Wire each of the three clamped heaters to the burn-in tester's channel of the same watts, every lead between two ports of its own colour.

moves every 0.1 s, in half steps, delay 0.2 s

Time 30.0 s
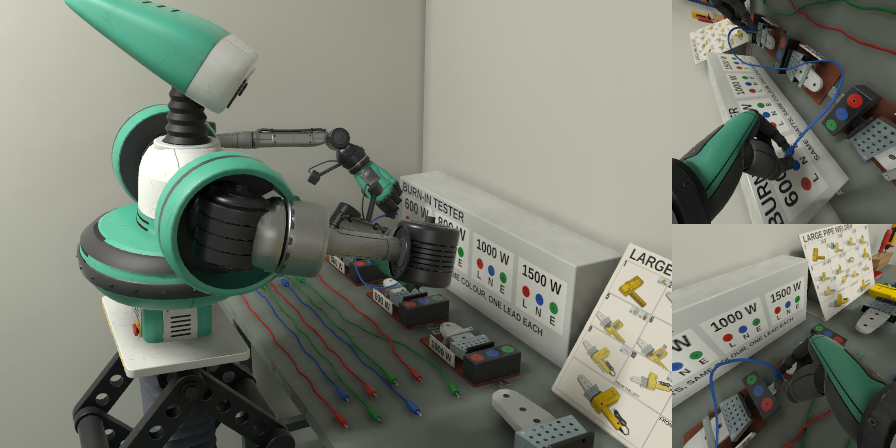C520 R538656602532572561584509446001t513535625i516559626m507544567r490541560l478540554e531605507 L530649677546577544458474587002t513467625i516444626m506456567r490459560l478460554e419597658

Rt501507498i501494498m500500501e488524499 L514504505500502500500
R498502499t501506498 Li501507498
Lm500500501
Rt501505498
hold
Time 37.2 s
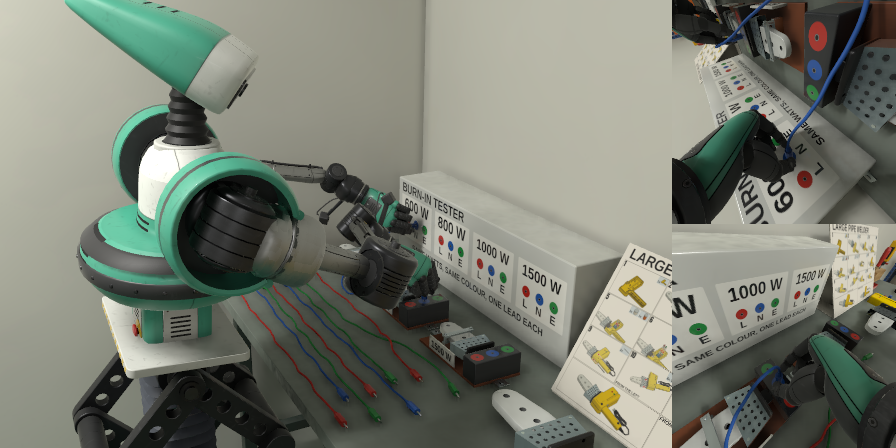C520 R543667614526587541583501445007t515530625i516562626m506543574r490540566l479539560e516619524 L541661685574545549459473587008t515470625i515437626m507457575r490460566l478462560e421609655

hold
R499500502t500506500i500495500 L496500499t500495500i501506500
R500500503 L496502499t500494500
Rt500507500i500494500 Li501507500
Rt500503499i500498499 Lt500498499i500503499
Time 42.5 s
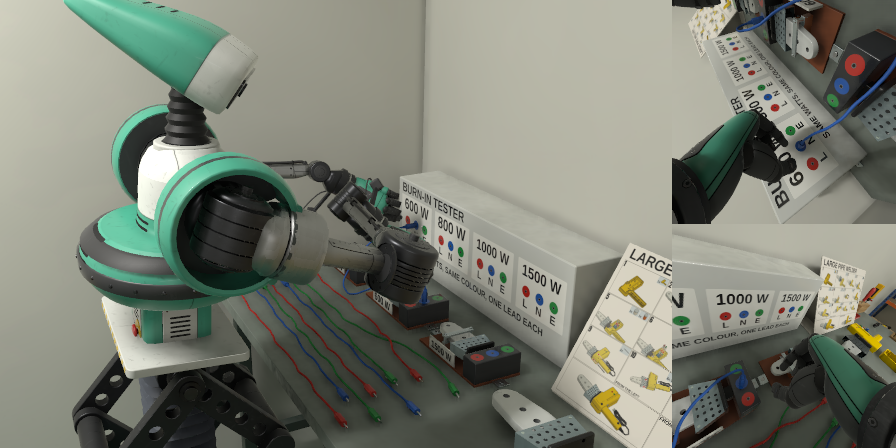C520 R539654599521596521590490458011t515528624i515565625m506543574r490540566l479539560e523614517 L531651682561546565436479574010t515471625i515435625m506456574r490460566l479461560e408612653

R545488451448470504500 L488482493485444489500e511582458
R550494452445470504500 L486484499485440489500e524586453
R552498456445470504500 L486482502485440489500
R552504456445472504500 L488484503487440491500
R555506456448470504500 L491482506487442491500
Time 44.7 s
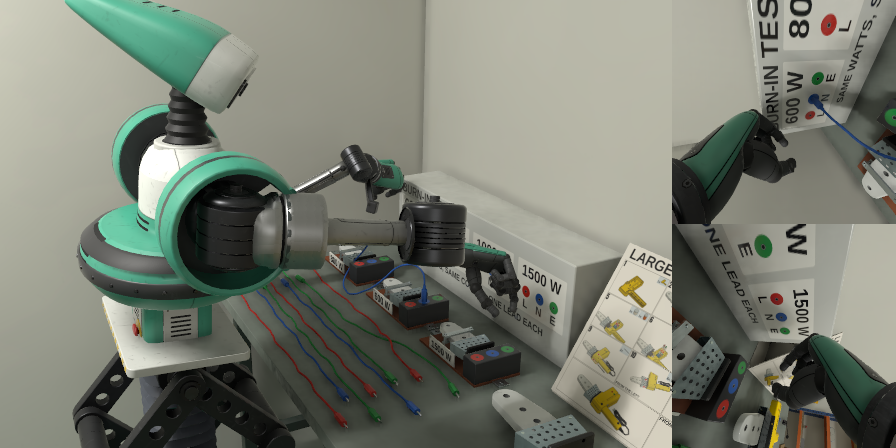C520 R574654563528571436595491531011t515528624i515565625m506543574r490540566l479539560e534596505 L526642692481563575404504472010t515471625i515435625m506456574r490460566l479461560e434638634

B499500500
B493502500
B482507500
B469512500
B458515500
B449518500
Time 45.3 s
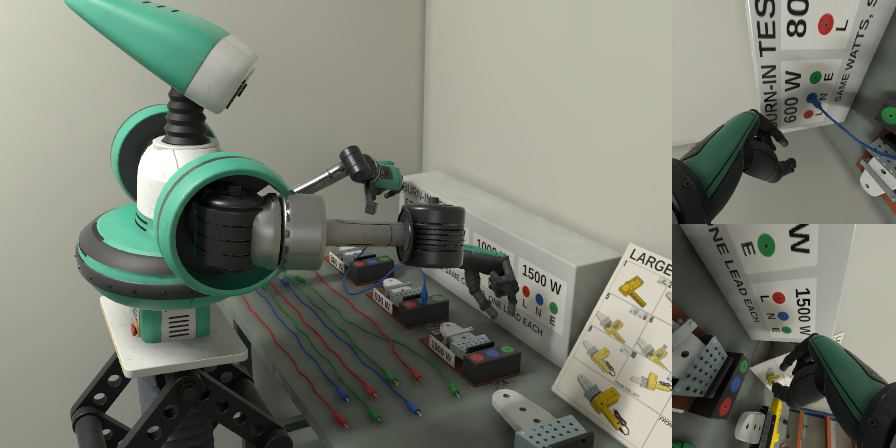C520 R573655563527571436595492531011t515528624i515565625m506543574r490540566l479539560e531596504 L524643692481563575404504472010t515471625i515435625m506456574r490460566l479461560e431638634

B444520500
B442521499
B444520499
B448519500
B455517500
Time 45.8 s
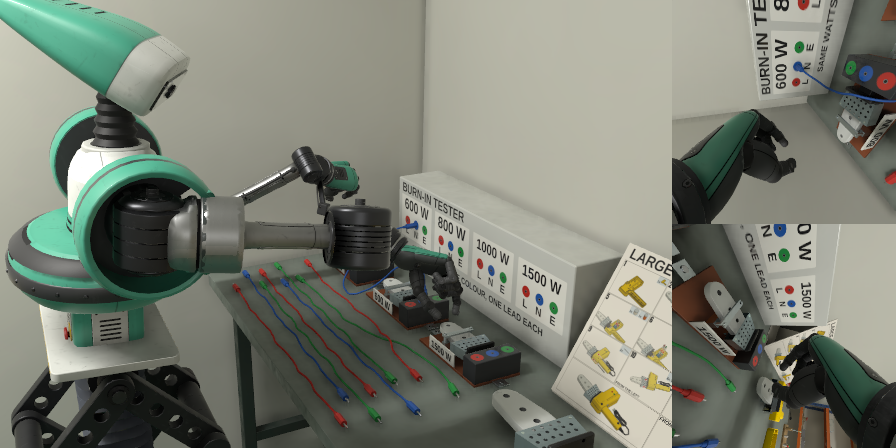C520 R544654561528571436595491531011t515528624i515565625m506543574r490540566l479539560e503596502 L495642690481563575404504472010t515471625i515435625m506456574r490460566l479461560e404638632

B464513500
R504502501 B475509500
B488504500
hold
hold
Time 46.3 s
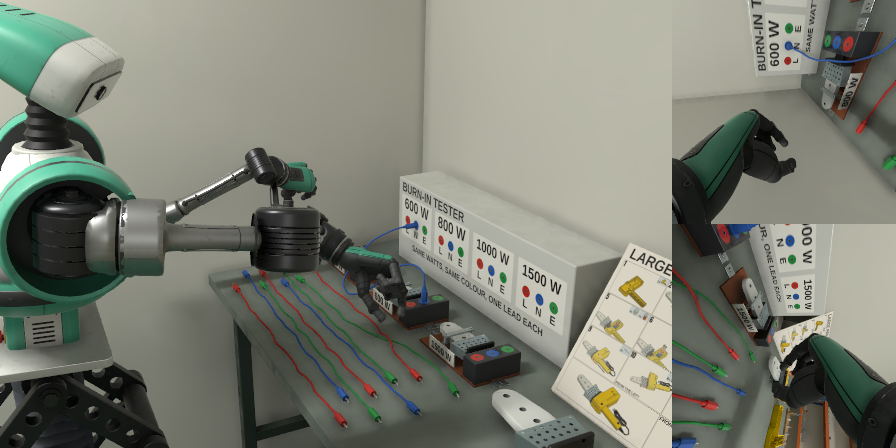C520 R521654559528571436595491531011t515528624i515565625m506543574r490540566l479539560e481596500 L472642688482564575404505473010t515471625i515435625m506456574r490460566l479461560e381638630

hold
hold
hold
hold
hold
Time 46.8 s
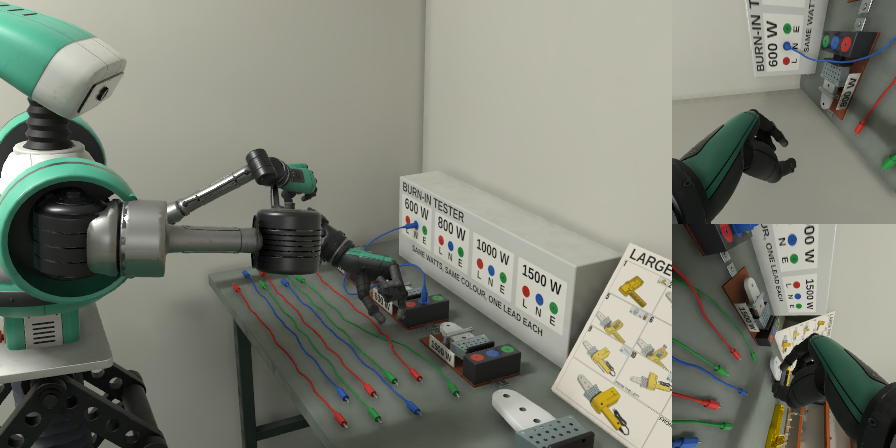C520 R521655559528571435595491531011t515528624i515565625m506543574r490540566l479539560e480596500 L473642688481563575404504473010t515471625i515435625m506456574r490460566l479461560e381638630

hold
hold
hold
R518512496497498500500 L507528508500498500500
R539528494494496501500 L517560515498494499500
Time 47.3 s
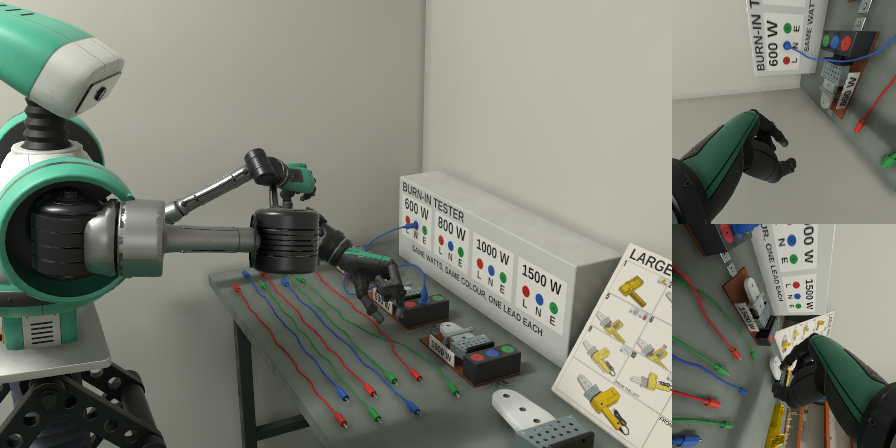C520 R521655559528571436595491531011t515528624i515565625m506543574r490540566l479539560e480596500 L473642688481563575404504473010t515471625i515435625m506456574r490460566l479461560e380638630

R548552493492494501500 L523592519497492498500
R544568495490494500500 L523604519497490498500
R531572495490494500500 L518606513498490499500
R518566496493494500500 L511594508500492497500
R507556498 L505578504
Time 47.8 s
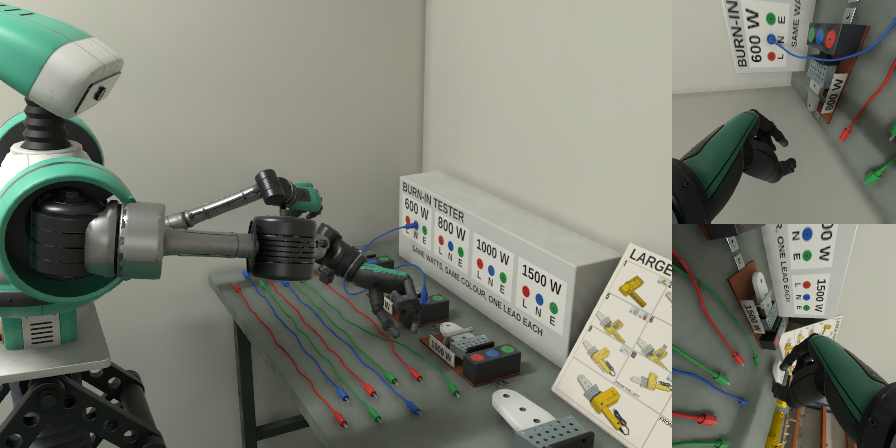C520 R529664558529568432594494534011t515528624i515565625m506543574r490540566l479539560e478601503 L476659691478565573406504467010t515471625i515435625m506456574r490460566l479461560e384640627

R503544500 L502560501
R500526500e493508510 L500532500500500500500
L500512500
hold
hold
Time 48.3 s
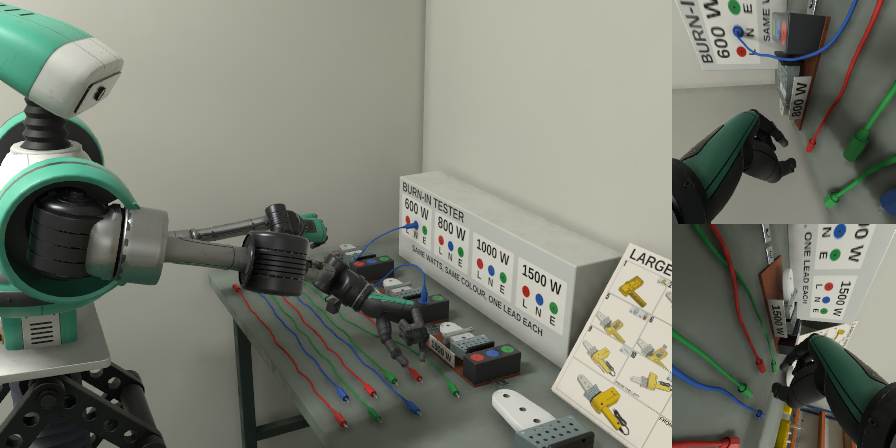C520 R532677557531565431593495537011t515528624i515565625m506543574r490540566l479539560e475608507 L478677692476565572407505464010t515471625i515435625m506456574r490460566l479461560e387642623

hold
hold
L499498502
hold
hold
hold
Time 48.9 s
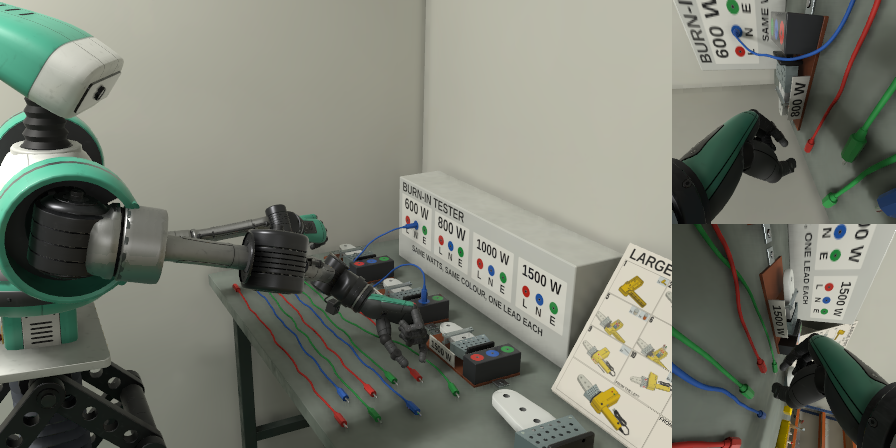C520 R532677557531566431593495537011t515528624i515565625m506543574r490540566l479539560e475607507 L478677693476565572407505464010t515471625i515435625m506456574r490460566l479461560e387642623

R501512513 L503520500500498500500
R502526524 L506540499
R502534521498498499500 L507546500
R503532510 L504536501
R502526501 L503526500
R500518500 L501518498
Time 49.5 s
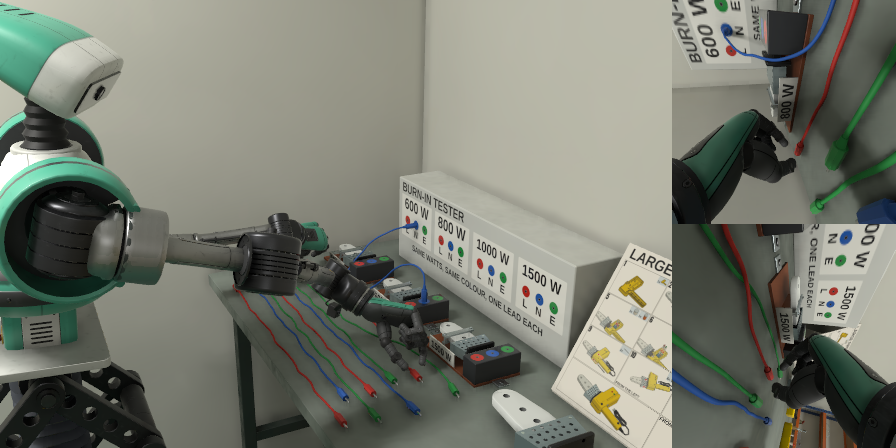C520 R532681561531565431593495537011t515528624i515565625m506543574r490540566l479539560e471611512 L478683693475565571407505463010t515471625i515435625m506456574r490460566l479461560e389642621

R500508500
L498504499
hold
Lt502501500
R500502500t501502500i500498500 Lt502497500i500502500
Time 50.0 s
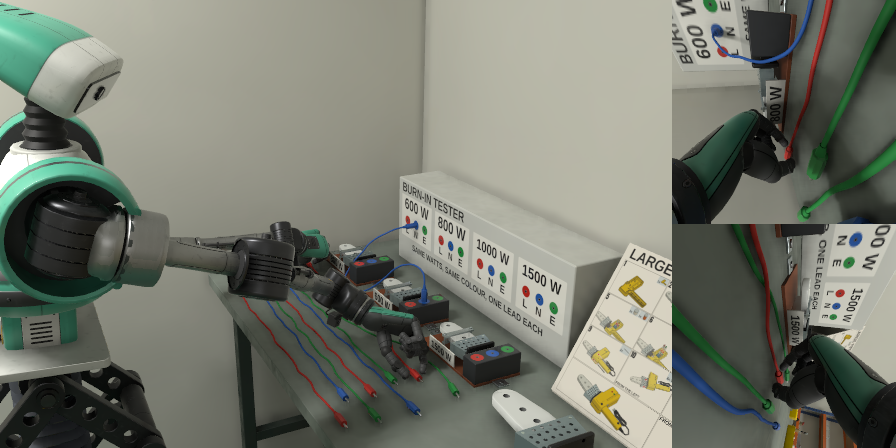C520 R533685561532565431593495537011t515528624i515565625m506543574r490540566l479539560e469613514 L479687693475565571407505463010t514471624i515435625m506456574r490460566l479461560e390642620

R500504500t501504500i500496500 L499506502t502495500i501505500
R500508500 L499508502
Rt501504500i500496500 L500508500t502495500i500505500
Rt502504500i500496500 Lt502494500i500505500
Rt502504500i501495500 Li501506500
Rt502504500i501494500 Lt502494500i501507500
Rt502504500i501493499 Lt502495498i501507498
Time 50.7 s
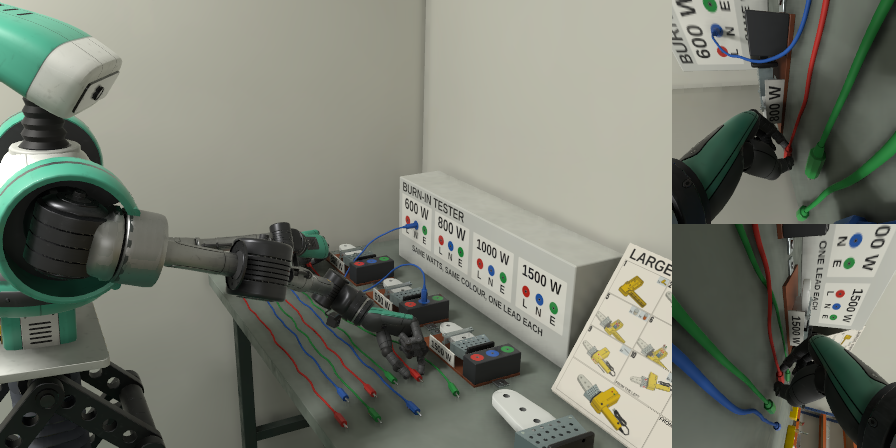C520 R533686561532565431593494537006t513532624i515562626m506543574r490540566l479539560e468614514 L479687693475565572407506463003t513466625i515439626m506456574r490460566l479461560e390642620

Rt502504500i501492499 L499508502t503488496i502513495m500500497r500500498l500500498
Rt502503499i501493498 Lt504481493i504519492r500500497l501500497
R500508497t502510497i502486495m500500498r500500498l500500498 Lt504481493i504521491m500500497
Rt503517494i504479492m500500497r500500497l501500497 Lm500500497r500500497l501499497
Rt504525490i505472487m500500497r500500497 Lt503482493m500500497r500500497
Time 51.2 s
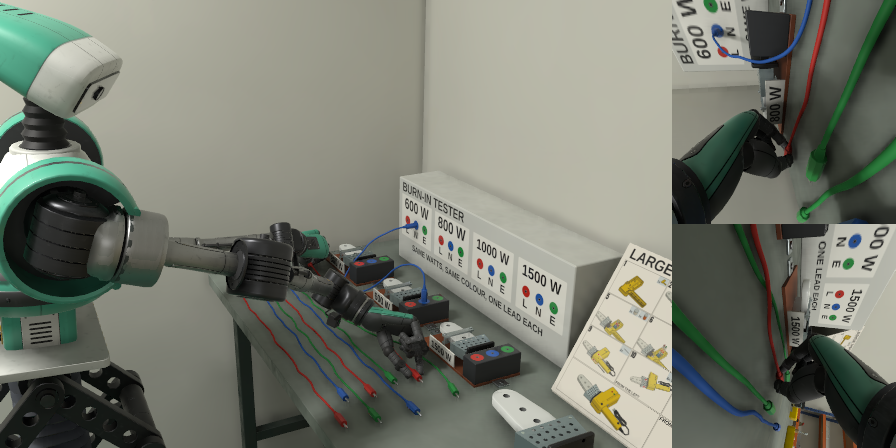C520 R533685561532565431592494538002t513534624i515559627m506543574r490540566l479539560e468614514 L479687693476565572407506463000t513463624i516441626m506456572r490460564l479461558e390642620

Rt504524489i506472486m500500497r500500497l501501497 Lm500500497l500500498
Rt504524490i505471486m500500497r500500497 Lm500500497r500500497l500500498
Rm500500497r500500497l500500498
Rt504524490m500500497r500500497l500500498 Lm500500497r500499497l500499498
Rm500500497l500500498
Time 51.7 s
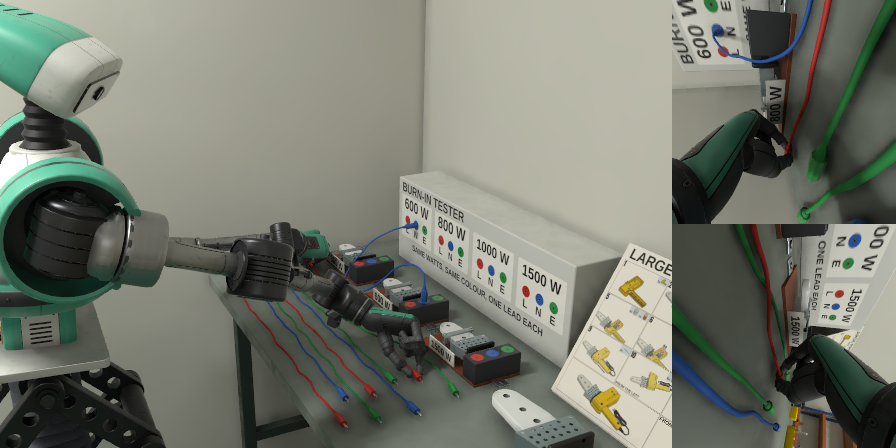C520 R533685561532565431592494538000t514537624i516558626m506544569r490540561l479540555e468614514 L479687693476565572407506463000t514462624i516441626m507456567r491460560l479460554e390642620

Rm500500497r500501497l500501498 Lm500500497r499499498l500499498
hold
Rm500500497l500501498
Rr499501499 Lm500499499r500498499l500499499
R498504499t504522491i505474488m500501498l500501499 L498506499t502484494i503520492
R497486500t503517494i504478491r500502499 L500488497t502487496i502518494
R496464505t503514495i503481493 L500464493t502488496i502516494
R495434514t502510497i502485495 L505432486t502491497i502512496
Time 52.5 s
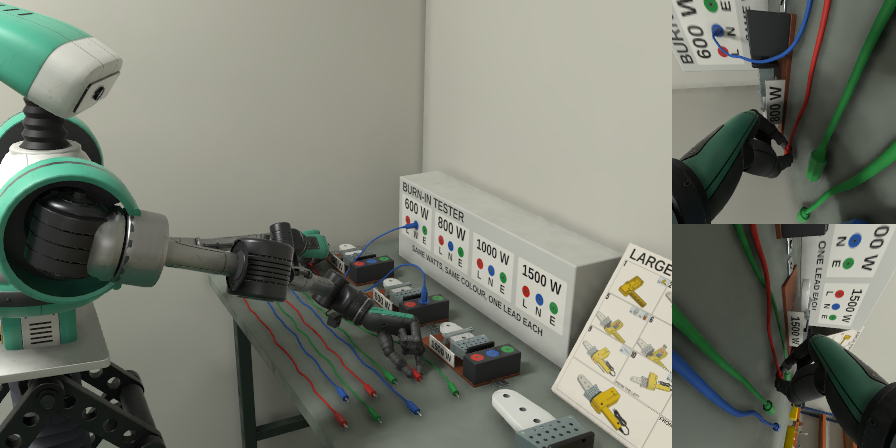C520 R533685561532565431593494537000t514537624i516558626m507545563r490542556l478541551e469614514 L479687693475565572407506463000t513463624i516441626m507455563r490457556l478458551e390642620

R490420520t502506498i501491497e519454494 L508418479t502494498i501508497
R487420528t501504499i501493498m500500501r499500501l501500501e512456504 L511418471t502495499i501506499m500501502r500500502l501501502
R490432527i501494498m500499503r500499502l501499502e506464509 L511432471500498500500i501505499m500501503r500501503
R493460520t501506499r500499503 L509460481t501493498i501506498m500501504l501501503
R497486508m500499503l500499502 Li501506498r500501502l500501502
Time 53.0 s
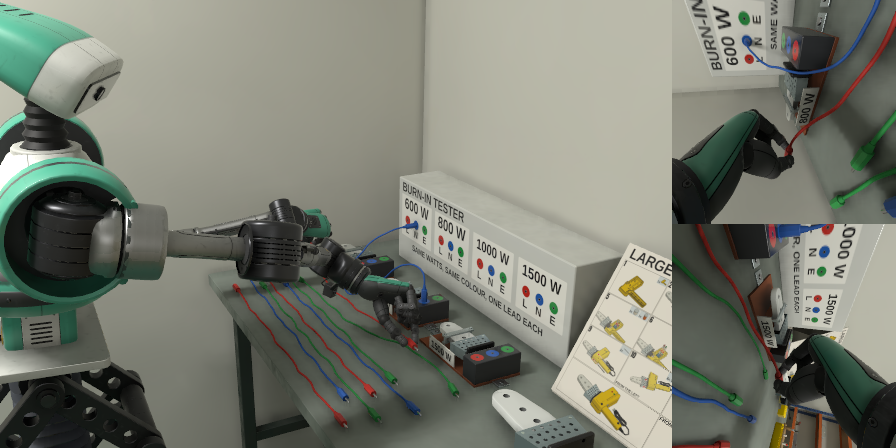C520 R531670565532565431592494538002t514534624i516557626m507545563r490543556l478542551e473605513 L480672689475565571407505463002t514465625i516442626m507455563r490457556l478458551e389642621

Rm500500502r500500502 L500498500500500500500
hold
R498494499503502500500 L498496499500502500500
R493470500513506499500 L497478498502512504500
R483444503524510498500 L492456497504524508500
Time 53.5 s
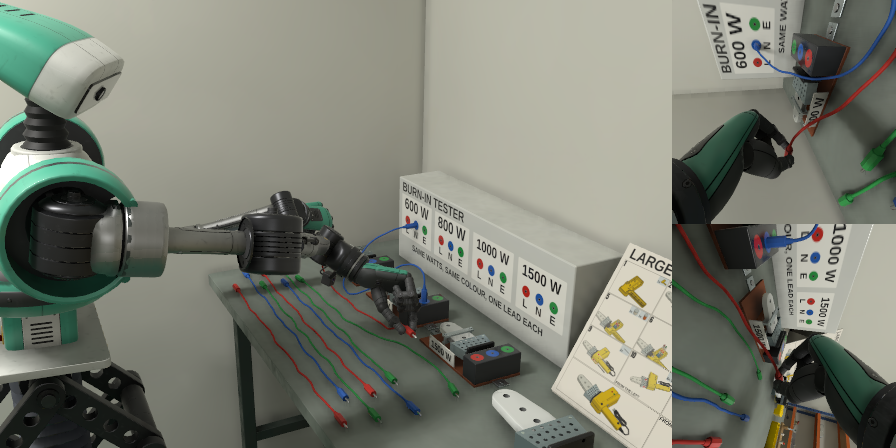C520 R530665567532565431593495537002t514534625i516557626m507544567r490542560l478540554e473603514 L482667686475566571407505463001t514465625i516441626m507456567r490459560l478460554e390642621

R467432508537516497500 L488440493505536511500
R449436512544520497500 L483438490505542514500
R437446516544522497500 L478440486505540514500t500494498m500500501r500500501
R433458518537518497500e507490483 L476442485505534511500e449474540
R438472517523512499500e501492498 L476452485501520506500
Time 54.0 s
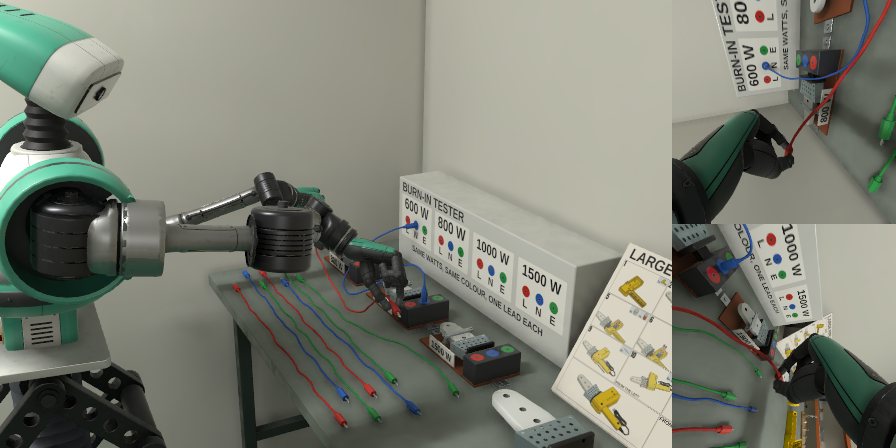C520 R522652570526582448596484523002t514534625i516557626m507544567r490542560l478540554e478598506 L479655685490561579401498488001t514465625i516441626m507456567r490459560l478460554e382641627

R449482515t500507498 L479462487
R470492510 L488480493499500502500t500494499
Rt500506498i501495499 L497492498
hold
Rl501500501
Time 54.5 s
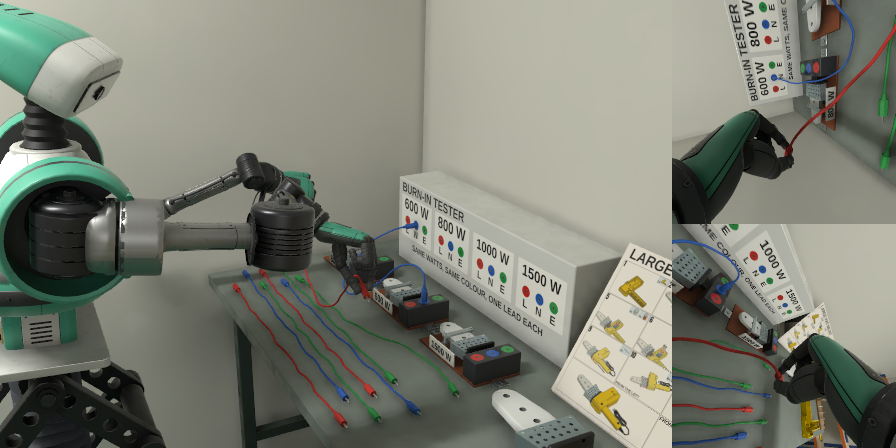C520 R510647574524588459597480514002t514534625i516557626m507544567r490542560l478540554e478596505 L475645682497560580400494500001t513465625i516441626m507456568r490459561l478460554e373637633

Rm500500501
B502499500
B507497500
B514494500
B522492500
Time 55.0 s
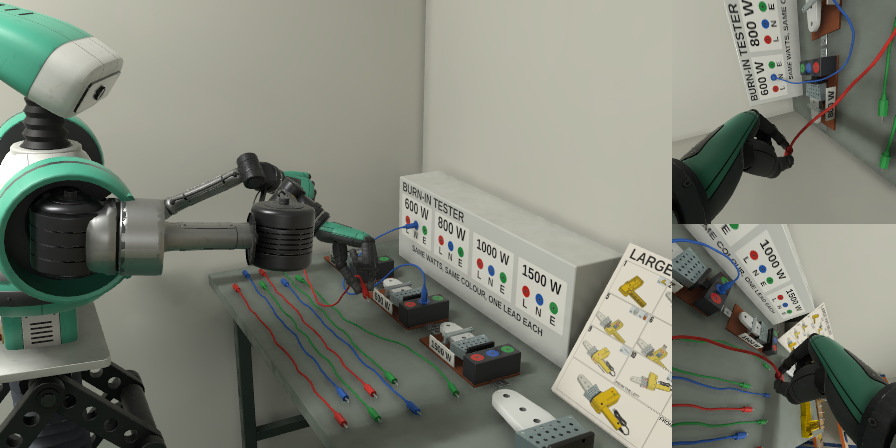C520 R510647574523588458597481514001t514534624i516558626m507544568r490542560l479540555e478596505 L475645682497560580400494500001t513465625i516441626m507456568r490459561l478460554e374637633

B528489501
B533487501
B536486501
B538485500
B539485500
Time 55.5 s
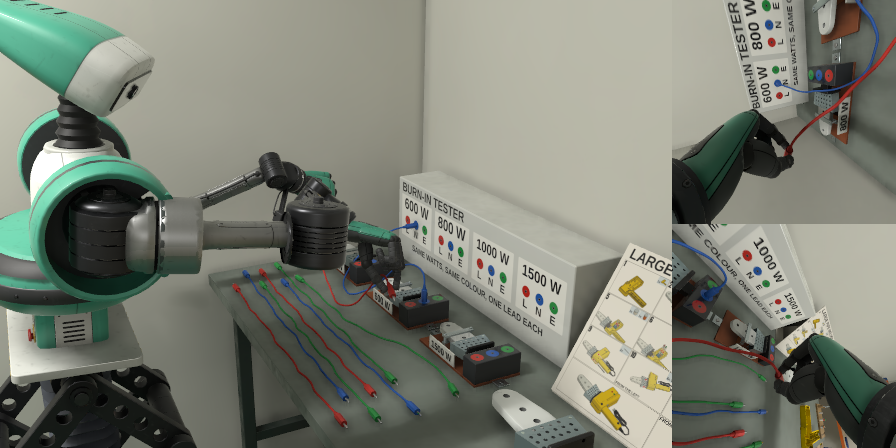C520 R524647575523588458597481514002t514534624i516558626m507544568r490542560l479540555e491596506 L489645683497560580400494500001t513465625i516441626m507456568r490459561l478460554e386637634

B538485500
B537485501
B534486501
B530488501
B524491500
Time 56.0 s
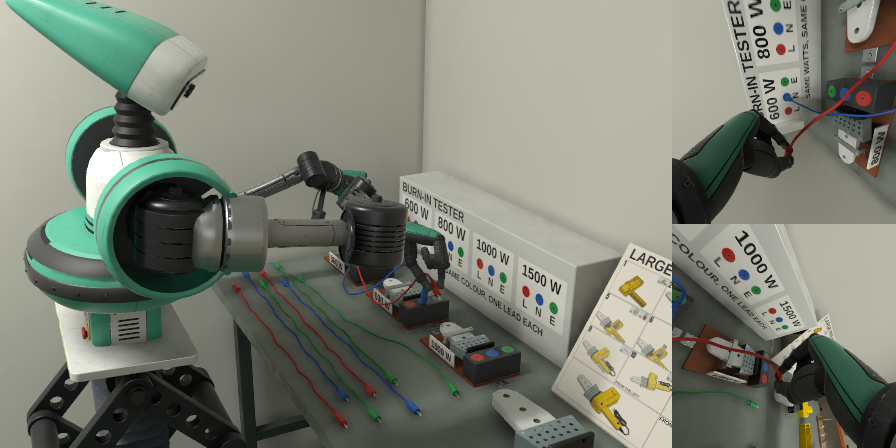C520 R545647576523588458597481514002t514534624i516558626m507544568r490542560l479540555e512596507 L510646684496560580400494500001t513465625i516441626m507456568r490459561l478460554e407637635

B517493500
B510496500
hold
R494496498
hold
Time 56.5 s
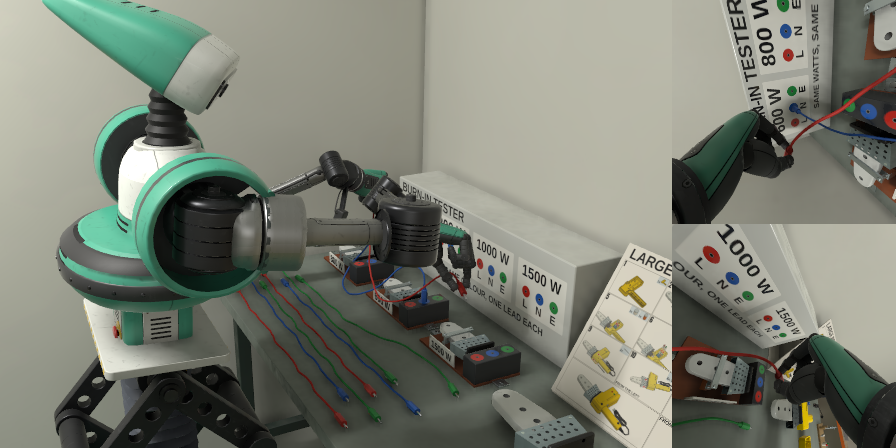C520 R556647576523588458597481514002t514534624i516558626m507544568r490542560l479540555e524596508 L521646685496560580400494500001t513465625i516441626m507456568r490459561l478460554e419637635

hold
hold
R479492515518508499500 L493498492502520507500
R455484531537518497500 L485496484505542514500
R442482539550524497500 L483500483507552518500
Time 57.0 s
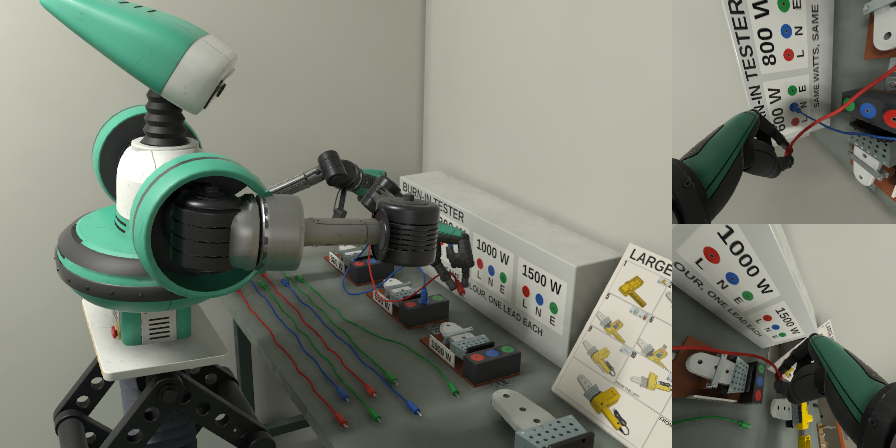C520 R555647576523588459597481514001t514534624i516558626m507544568r490542560l479540555e524596508 L520645684497560580400494501001t513465625i516441626m507456568r490459561l478460554e419637635

R446488537555524496500 L491504489507552518500
R455496531557526497500 L501508496507552518500
R459502529557526497500e494532495 L507510500505554516500t501493498
R460508531557526497500e491534496 L509512504504554518500t501492498i501507498r500500499
R459514529557526497500e488542496 L510510507504552518500i501508498m500500499
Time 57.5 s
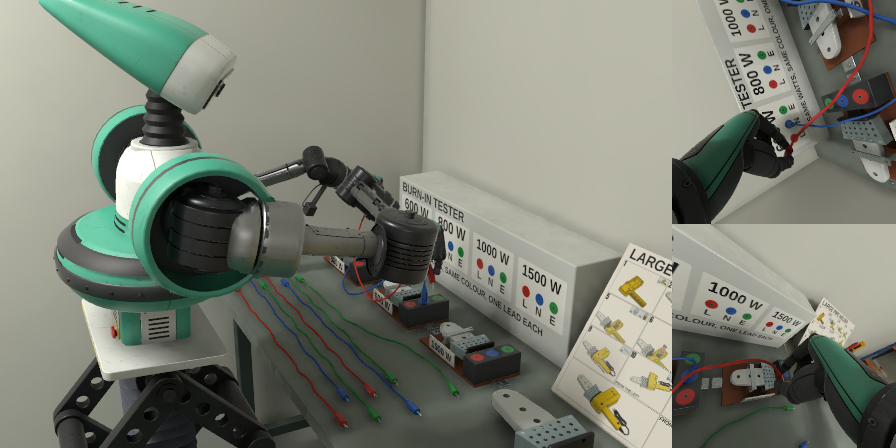C520 R542644587522598498596478483001t514534624i516558626m507544568r490542560l479540555e523602508 L519646681524556579412478543001t513465625i516441626m507456568r490459561l478460554e407628643

R460524531557526497500e484550498 L509508509507552518500l500500499
R463536530557526497500e478554499 L509508509507552518500m500500498r499499499
R472552529555526496500e474558498 L513508512505552516500
R478564526552524496500e471558496 L519512511504550515500
R489568522534516498500e476546500 L526520512503534510500
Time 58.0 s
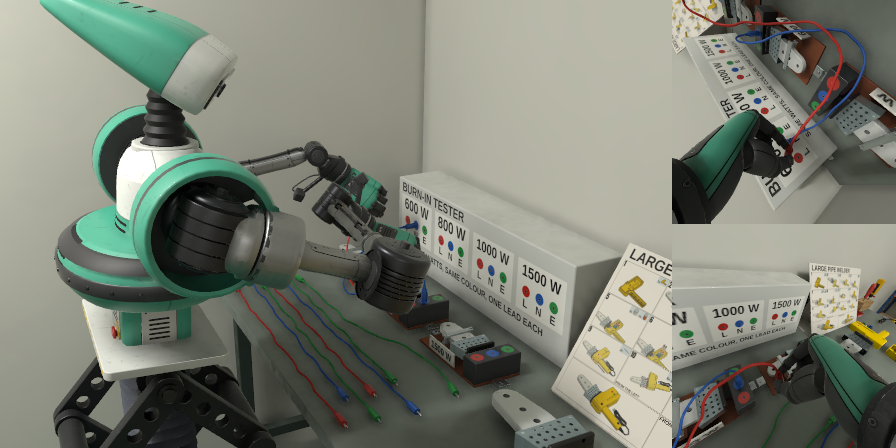C520 R533650597529587540588492454001t514534624i516558626m507544568r490542560l479540555e519614507 L522649683549558565445464575001t513465625i516441626m507456566r490458559l478460554e407619648

R497558515516506499500e480528503 L532518514502514504500t501494498i501506498
R500534507 L523514509m500500501l501500501
R500512500503500500500 Lr500500501
Lm500500502
Rt502506498
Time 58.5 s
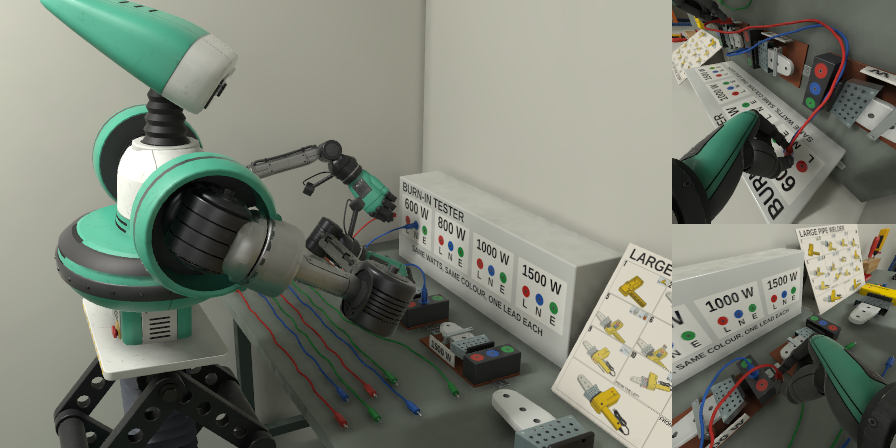C520 R531663601535577554583501445001t514534624i516558626m507544568r490542560l479540555e513623508 L529653685558560555462460583001t513465625i516441626m507456567r490458559l478460554e418620648

R500498500 L500498500
hold
hold
hold
R509496521501500496500 L505512511
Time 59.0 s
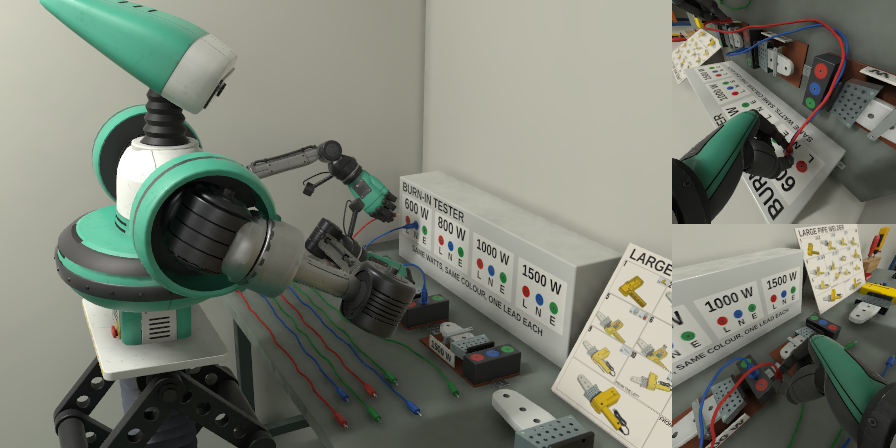C520 R531663601535576554583501445001t514534624i516558626m507544568r490542560l479540555e513624507 L529653685558560555462460583001t513465625i516441626m507456568r490458560l479460554e418620647

R519496541503500490500 L508524523502498501500
R522504548 L512532531500496503500
R517512537502500494500 L516530532499496502500
R509510519 L518522526
R502504504t501507499i501493498m500500499 L518512516
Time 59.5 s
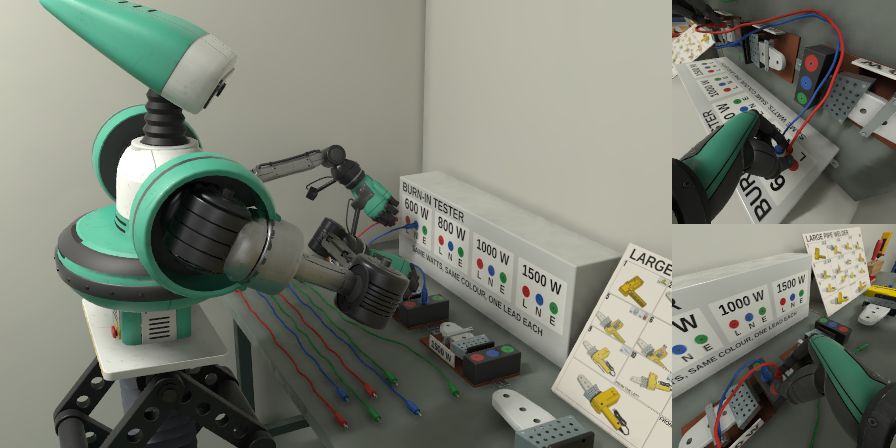C520 R535663609539574555583498444001t514534624i516558626m507544568r490542560l479540555e511623513 L531658690556561556461459583001t513465625i516441626m507456568r490458560l479460554e422620647

Rt501506499i501494498 L511504508
hold
hold
Rm500500501
hold
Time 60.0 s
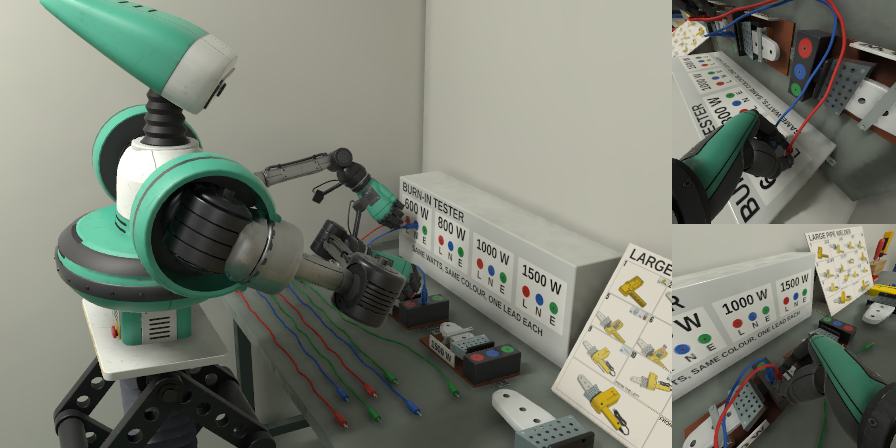C520 R536664610539573555583497444001t514534624i516558626m507544567r490542560l479540555e510623515 L534661693556561556461459583001t513465625i516441626m507456568r490458560l479460554e429620645

R497502500 L503498500
R496506499 L504498501
R497512500 L508498503
R501514498 L511498505
R501510498
R501504498 L504500501
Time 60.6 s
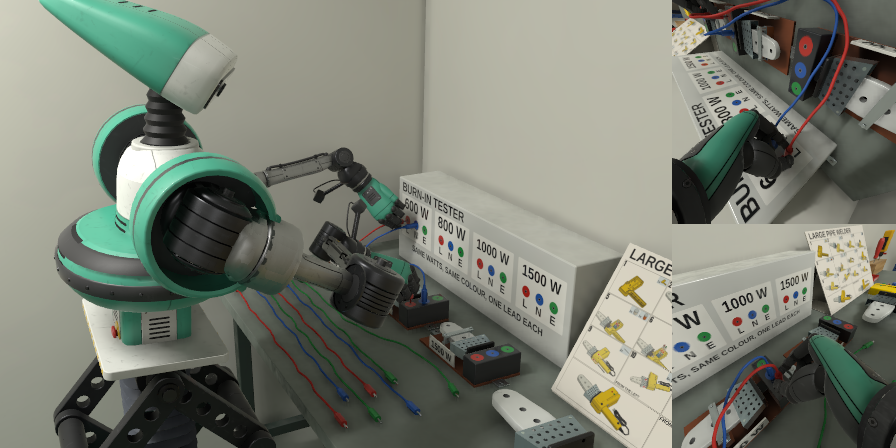C520 R535665610539573555583497444001t514534624i516558626m507544568r490542560l479540555e509624515 L535660694556561556461459583001t513465625i516441626m507456568r490458560l479460554e430620645

hold
hold
Rt499507498
R502506501498498499500t500511497i501490497m500500499 L504498501503502502500t501489497i501509497
R502508501497496498500t501517494i503484494m500500498r500500499l500500499e504494501 L508498503t501485495i502514495m500500498r500500499l500499499
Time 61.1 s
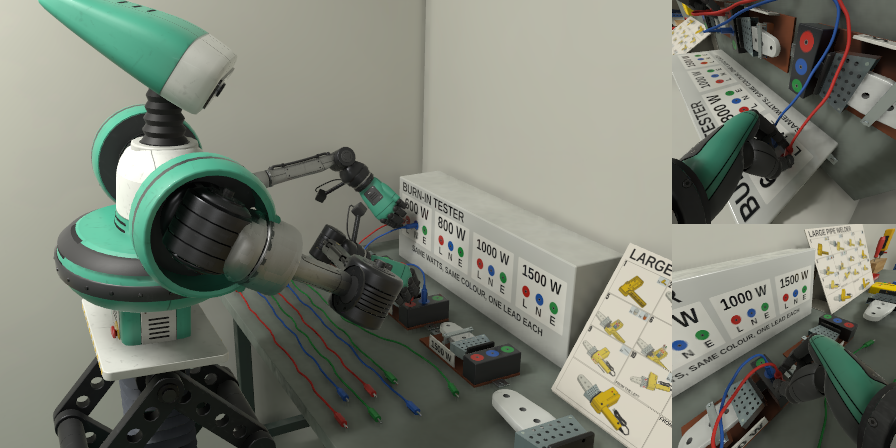C520 R535666610539573555583497444001t515534625i516558626m507544568r490542560l479540555e509624515 L536660694556561557461459582001t514465625i516441626m507456568r490458560l479460554e431619645

R500512500496494495500t502523491i504478491m500500497r500500498l500500498 L511498505505504504500t502481494i503517494m500500497r500500497l500499498
R500512500m500500497r500501497 L511500505505504504500t502480492i504519492r500499497
R502510501498496499500m500500497l500501498 L508500506t502478491i503521491m500500497l500499498
Rt501521492m500501498r499501498 Lt502478491i502522490m500499498r500499498
Rl500501499 Lm500499498
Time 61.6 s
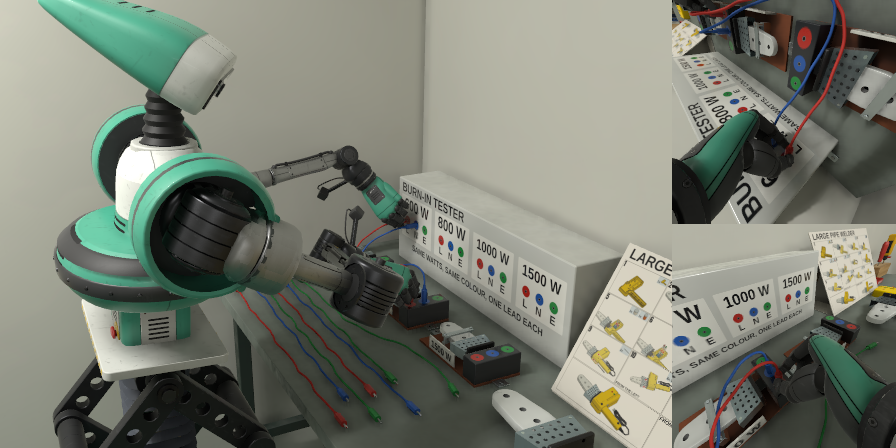C520 R535668610540573555585494447000t515536624i516557626m507544566r490542559l479540553e510623515 L537660695556560557463456582000t514464624i517442626m507456566r490458558l478459553e434618644

hold
R501508498498500499500t502525489i505474488r500500499 L506500502t503474489i505526488
R501514498495494496500t503531485i507468483 L511500505504504505500t504468485i506532484
R500520500493490492500t503532484i507467482m500500499 L517500507509510509500t504467484i507533483
R503524500491488491500l500500499 L521500508510512510500
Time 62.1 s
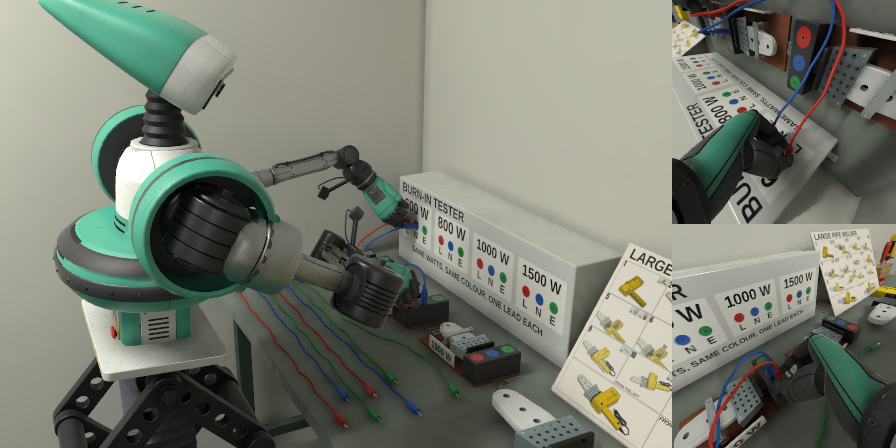C520 R535668610539573556585494448000t515536624i516557626m507545563r490543557l478542552e510623514 L537660695556560557464455582000t514463624i516442626m507455563r490457556l478458551e434618644

R503526500493488492500i507466482 L522502511509510509500
R503526500t501531485 L520502510i506533482
Rt500530485
R504516501496500502500 Lt504468484
hold
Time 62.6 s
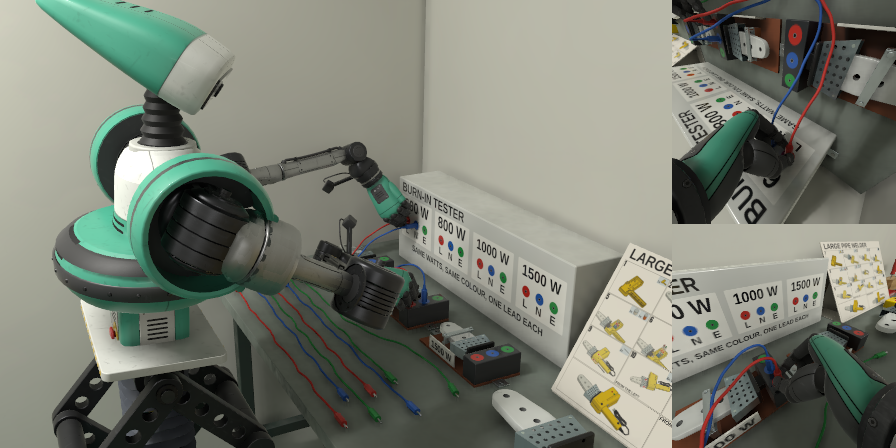C520 R535670610540572556589485456000t517538623i516557626m507545563r490543556l478542551e510624513 L539660696556561557474448581000t516462624i516442626m507455563r490457556l478458551e440615643

hold
R504508501506514512500t498523490i505473487 L506502505493490490500t502475489i504526488
R503502502512526521500t499508497i501490497 L502502504486482482500t500491497i501509497
R503502502510522517500t500499500i500501500 L500502503485484484500t500501500i500499500
R500498497 L499500502490490490500t500501500
